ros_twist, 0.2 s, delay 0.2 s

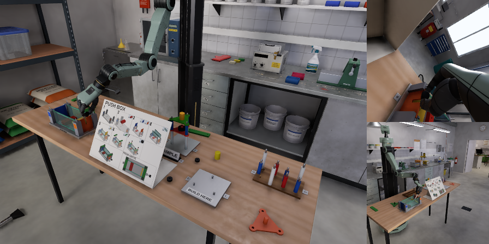R 671 354 137, 26 -32 -91, 84 55 4, 8, tips 21 37 148, 21 74 149, 8 54 76, -13 52 68. Base. Camera 632 1605 734, -35 -80 -49, -92 39 2

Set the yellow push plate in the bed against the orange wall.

twist: {linear: {x: -0.042, y: 0.066, z: -0.080}, angular: {x: 0.00, y: 0.00, z: 0.00}}
gripper: {position: 0.000}
thumb: {thumb_x: 0.000, thumb_y: 0.000, thumb_z: 0.000}
index: {index_x: 0.000, index_y: 0.000, index_z: 0.000}
middle: {middle_x: 0.000, middle_y: 0.000, middle_z: 0.000}
ring: {ring_x: 0.000, ring_y: 0.000, ring_z: 0.000}
cmd_vel: {linear: {x: 0.000, y: 0.000}, angular: {z: 0.00}}
